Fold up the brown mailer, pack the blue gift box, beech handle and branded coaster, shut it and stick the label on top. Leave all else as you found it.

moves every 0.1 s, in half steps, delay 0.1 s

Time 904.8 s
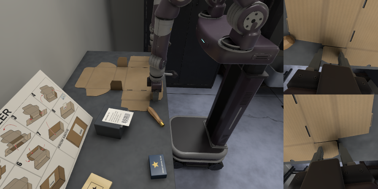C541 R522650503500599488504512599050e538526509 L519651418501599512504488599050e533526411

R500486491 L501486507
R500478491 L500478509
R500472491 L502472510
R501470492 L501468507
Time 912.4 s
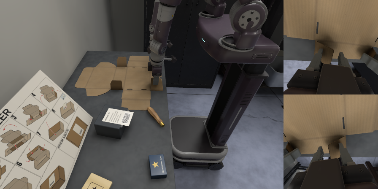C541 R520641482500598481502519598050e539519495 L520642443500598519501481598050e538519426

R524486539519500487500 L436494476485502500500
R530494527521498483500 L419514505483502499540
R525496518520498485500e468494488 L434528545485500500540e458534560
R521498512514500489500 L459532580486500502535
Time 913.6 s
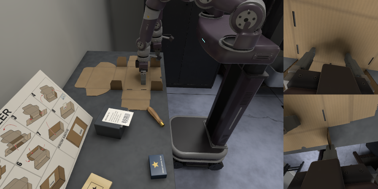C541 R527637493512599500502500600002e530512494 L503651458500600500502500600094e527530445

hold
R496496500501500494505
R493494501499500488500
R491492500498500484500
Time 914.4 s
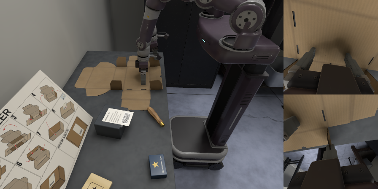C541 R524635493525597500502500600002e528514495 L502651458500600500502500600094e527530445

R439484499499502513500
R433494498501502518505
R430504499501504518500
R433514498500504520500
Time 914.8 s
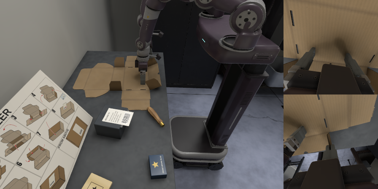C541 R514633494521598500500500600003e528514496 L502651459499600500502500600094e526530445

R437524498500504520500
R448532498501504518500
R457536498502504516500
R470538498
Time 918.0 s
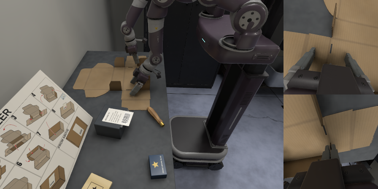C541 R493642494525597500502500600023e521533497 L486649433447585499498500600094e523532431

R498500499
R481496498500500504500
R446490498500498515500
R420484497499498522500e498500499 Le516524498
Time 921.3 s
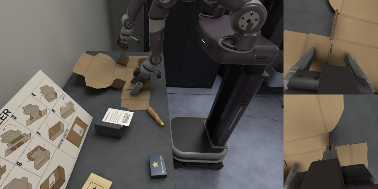C541 R470633493480598505503496600003e523523495 L486649433447585500499500600094e525532430

R564522485502520486500
R560532488494522489500
R555542490488520492500
R545544492483516494505
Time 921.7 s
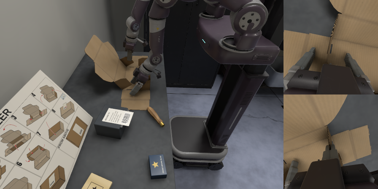C541 R482636491486599509518494598003e525521491 L486649433447585500499500600094e525532431

R536546494482508496500
R525546498484502497500
R513538501
hold
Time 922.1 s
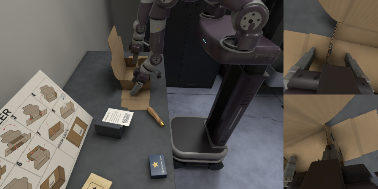C541 R490641489486599499522504597004e525522493 L486649433447585500499500600094e525532431

hold
R488518501497502497500
hold
hold
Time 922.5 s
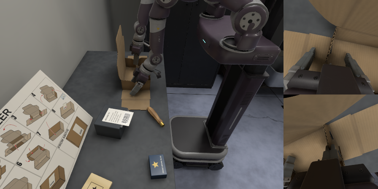C541 R490642489487599498523505597004e524523493 L486649433447585499497499600094e525532431

R495516502496502498490
R499516502 L506522496499500502496
R497512501497504501500 L504510500499502506500
L503498503500504511460
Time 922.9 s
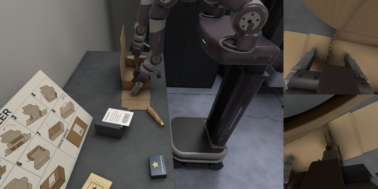C541 R490643490487599499523504597003e524523494 L486649433447585499497500600090e525532431

L500494504500504515460
L497498503500502515460
L497502501500500509460
L501506503500500504479
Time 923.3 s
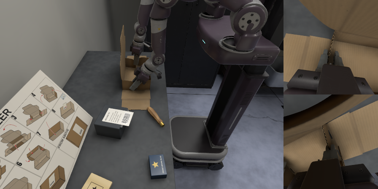C541 R490643490487599499523504597003e524523494 L486648433441581499499500600011e526532432

hold
hold
hold
R499500502500500500500
hold
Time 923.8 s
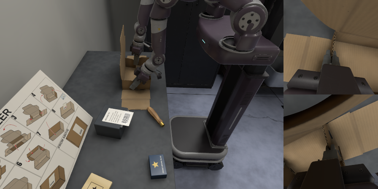C541 R490643490487599499523504597003e524523493 L486648433441581500499499600006e526532431

hold
hold
hold
R502498501500500500500
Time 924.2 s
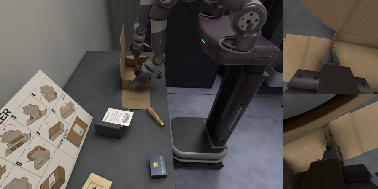C541 R490643490487599500523503597002e524523493 L485647433441580500499499600006e526532432

hold
hold
hold
R501498498497502501513
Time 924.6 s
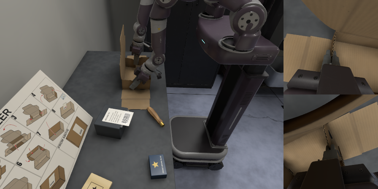C541 R490643490487599501522502598002e524523493 L485647433440580500499499600006e526532432

R501496498 L502508501499498502500
R496476500491500505500
R491458505493496510500
R487450505498492514500
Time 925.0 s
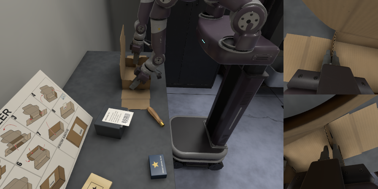C541 R489639491485599498522506597015e525521494 L485647433440580500498499600006e526532432

R491458505502490516500 L503508499501498503500
R495472506503488519500 L503508499504498502500
R499482508503488519500 L503508499505500502500
R500482509500488520500 L503508499505500502500
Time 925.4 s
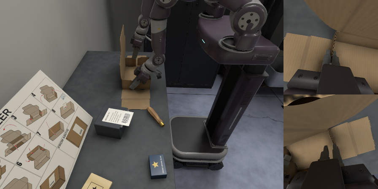C541 R488631492472596497513507599015e528513496 L485647433440580500497498600006e526532431

R502482510502488521500 L503508499505502502500
R503480517503486523500 L503508499508502501500
R503482523503488523500 L503508499510502502500
R503488519503492517500 L503508499510502502500
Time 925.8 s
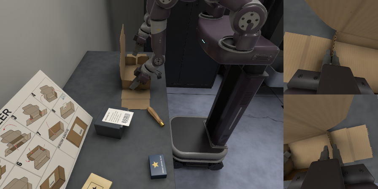C541 R488628495457590495502507600015e531510498 L485647433440580504497493600006e526532430

Re636550511 L503508499508502501500
Re713602509
Re690584507
Re643568505 L502508501501500503500
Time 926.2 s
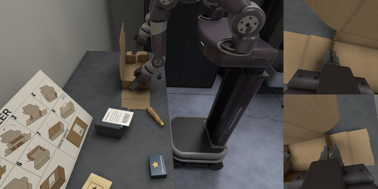C541 R487626497452587495499506600015e546515501 L485647433440580507498489599006e526532427

Re592558504
Re577552504
Re578550502
Re578550502
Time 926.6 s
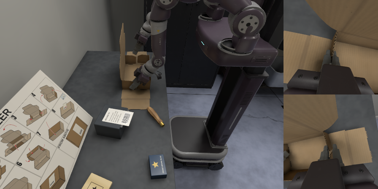C541 R488627497452588495500505600015e548516501 L485647433440580507497489599006e526532427

Re580550503
R501498498e578550502
R502498496
Re578548502
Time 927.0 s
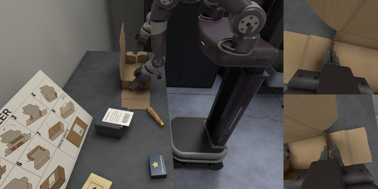C541 R488627497452588495500505600015e548516501 L485647433440580507497489599006e526532427

R501498498e578550502
Re577550504
Re577550504
Re577550504
Re577550504
Re577550504
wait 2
R498492543493500506485 L503508499504502502500
R496488586484498510500 L503508499505502502500
R500500597475498506500 L502508501505502502500
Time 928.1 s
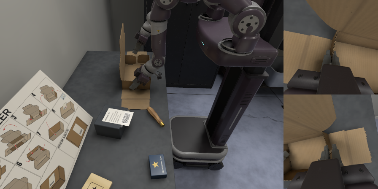C541 R488626501451587494500507600000e547514504 L485647433440580508497488599006e526532427

R500514592472500498500
R501522590473500497500
R502524589474500499500
R502532584472500503500
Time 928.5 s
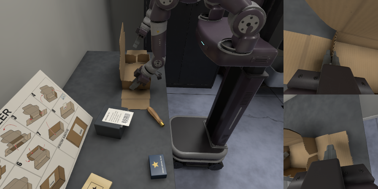C541 R487628522450583477499526597000e539516526 L485647433440580509497487599006e525532426

R501544575472500503500
R502566545484500502500
R503582512
R502558496
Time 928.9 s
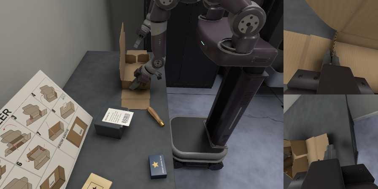C541 R487639537449577462498543590000e539531544 L485647433440580509498487599006e525532426

hold
hold
hold
R501500470501502503500
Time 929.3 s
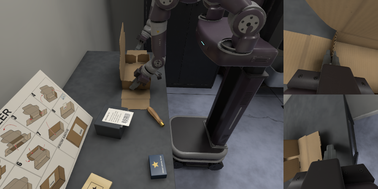C541 R488646537448577462498543590000e538538545 L485647433440580509497487599006e525532426

R501496445503502503500
R499472458 L502508501495500502500
R502448472 L503508503488500501500
R499424462 L503508503484502502500
